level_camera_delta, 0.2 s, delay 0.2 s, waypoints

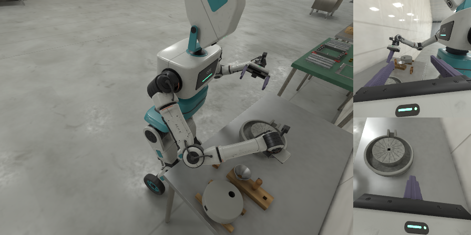R 536 702 508, 52 79 34, 55 -1 -84, 0. L 490 542 898, -47 7 -88, -88 -17 45, 128. Base. Camera 1599, 6 69 72, 100 -8 0

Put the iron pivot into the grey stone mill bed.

R481534470486493517534 B500500500
